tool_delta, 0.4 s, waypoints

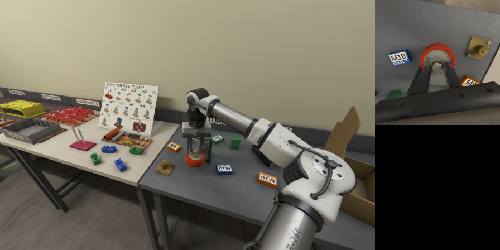R 36 382 468, 0 100 0, -100 0 -5, 33. Base. Camera 515, 0 49 87, 100 0 0

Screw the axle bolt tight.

R500500500500500500469
